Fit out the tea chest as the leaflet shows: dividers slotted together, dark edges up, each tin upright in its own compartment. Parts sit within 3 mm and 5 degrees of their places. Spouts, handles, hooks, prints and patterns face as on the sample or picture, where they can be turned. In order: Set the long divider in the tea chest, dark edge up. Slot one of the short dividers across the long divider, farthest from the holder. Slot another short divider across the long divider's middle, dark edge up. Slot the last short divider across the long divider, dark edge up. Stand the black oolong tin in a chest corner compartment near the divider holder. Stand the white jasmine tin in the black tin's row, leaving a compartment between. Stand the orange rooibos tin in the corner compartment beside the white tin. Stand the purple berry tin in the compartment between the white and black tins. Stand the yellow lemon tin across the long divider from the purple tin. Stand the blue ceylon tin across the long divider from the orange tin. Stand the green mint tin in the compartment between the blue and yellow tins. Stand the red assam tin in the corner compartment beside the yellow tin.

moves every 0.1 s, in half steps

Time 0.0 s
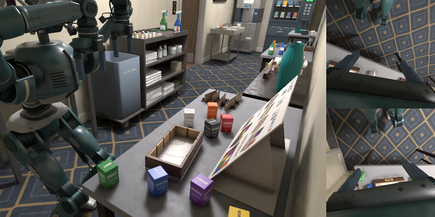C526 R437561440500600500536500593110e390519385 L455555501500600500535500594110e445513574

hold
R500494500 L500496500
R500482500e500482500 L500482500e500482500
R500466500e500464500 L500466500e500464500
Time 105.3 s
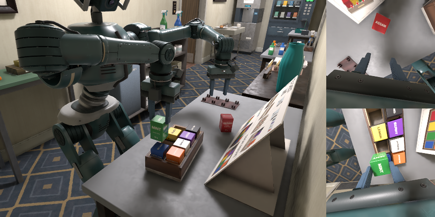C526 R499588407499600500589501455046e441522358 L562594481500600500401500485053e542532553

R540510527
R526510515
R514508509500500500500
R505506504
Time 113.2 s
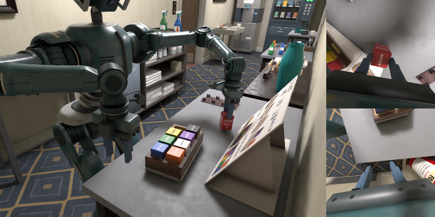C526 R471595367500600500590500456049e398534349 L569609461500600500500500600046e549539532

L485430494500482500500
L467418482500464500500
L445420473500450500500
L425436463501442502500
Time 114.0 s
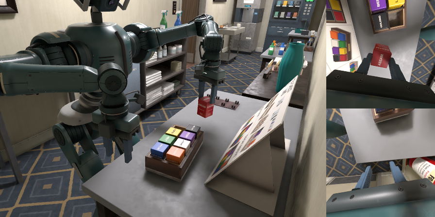C526 R471595367500600500590500456049e398534349 L540587447500600500432500573046e547525523

L403498453498440501500e491476442
L409502458498450501500
L423504463500462500500
L440506470500476500500
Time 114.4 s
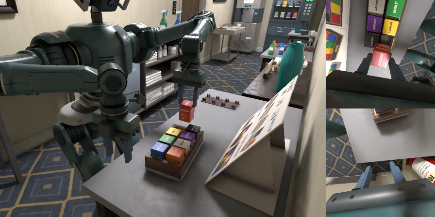C526 R471595367500600500590500456049e398534349 L521588438500600500412500547046e545521510

L456506478498490501500
L473508487
L485508494
L493506498
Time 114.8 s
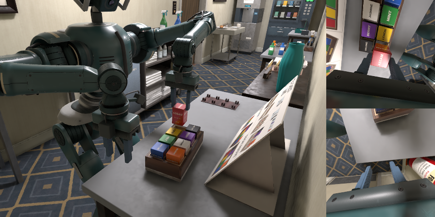C526 R471595367500600500590500456049e398534349 L516590435500600500411500545046e544521505

hold
L500500500500498500500
hold
hold
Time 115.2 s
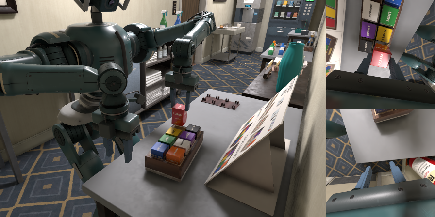C526 R471595367500600500590500456049e398534349 L516590435500600500410500544046e544521504

L500516500
L500536503500500497500
L498544504
L500540503
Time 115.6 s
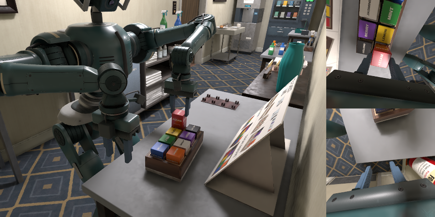C526 R471595367500600500590500456049e398534349 L515597436501600500410501544046e545524503

L498538501
L500534500
L500532500
L501530502
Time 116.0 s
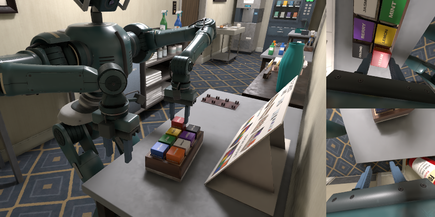C526 R471595367500600500590500456049e398534349 L515605436501600500410501544046e545528502

L500526500
L500520500e499502496
L500514500
L500510500
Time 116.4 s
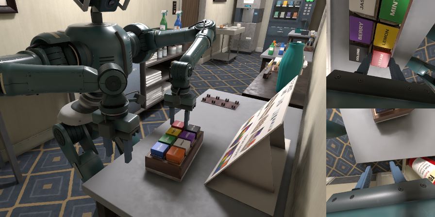C526 R470595367500600500590500456049e398534349 L515609436501600500410501544046e545529501

L500506500
hold
hold
L500500500
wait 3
L500500500500500500510
hold
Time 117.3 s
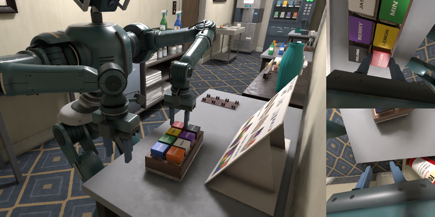C526 R471595367500600500590500456049e398534349 L515610436501600500410501544049e545530500

hold
hold
hold
L506502498500500500493
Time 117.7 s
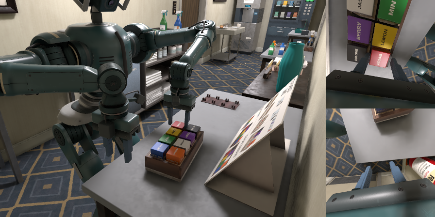C526 R470595367500600500590500456049e398534349 L515609436501600500410500544054e545530500

hold
hold
L500500500
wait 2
L500498500499500498500
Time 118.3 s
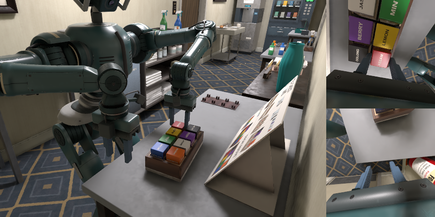C526 R471595367500600500590500456049e398534349 L515610436501600500410500544049e545530501

L500496500
L500492500
L500486500
L498462501
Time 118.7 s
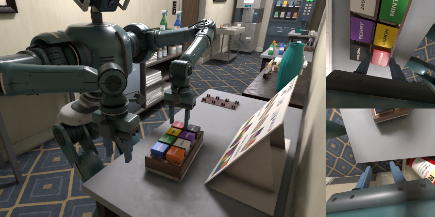C526 R471595367500600500590500456049e398534349 L515607436501600500410501544049e545529501

L494436502
L480418513
L464412522501500502531
L454424529
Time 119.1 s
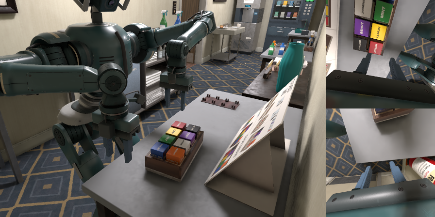C526 R470595367500600500590500456049e398534349 L510589439501600500410501544054e544521505

L453446530
L462466526e490472510
L473480517e493478508
L486490508
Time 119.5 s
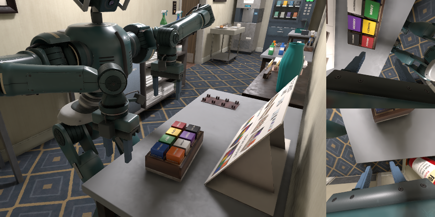C526 R470595367500600500590500456049e398534349 L503583444501600500410501544080e542514507

hold
hold
hold
hold
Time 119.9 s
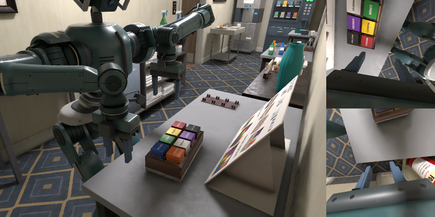C526 R471595367500600500590500456049e398534349 L502582444501600500410501544080e542514507

hold
hold
hold
hold
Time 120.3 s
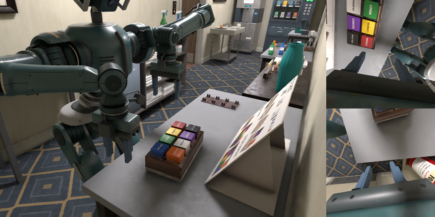C526 R471595367500600500590500456049e398534349 L503582444501600500410501544080e542514507

done
